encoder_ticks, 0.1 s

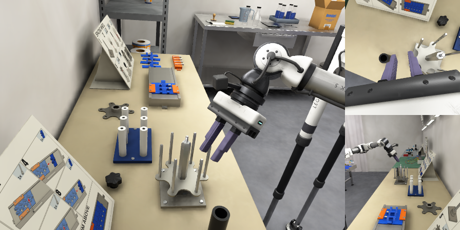R joints -69 94 77 121 111 85 -66, 763 84 203, 55 13 -83, 24 -97 1, 26. Torso joints 672. Camera 1017 438 546, -34 -78 -52, -93 36 7
1268,3113,2922,3425,3313,3017,1295,26,672

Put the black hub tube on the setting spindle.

1197,3098,2927,3434,3323,3002,1329,62,672
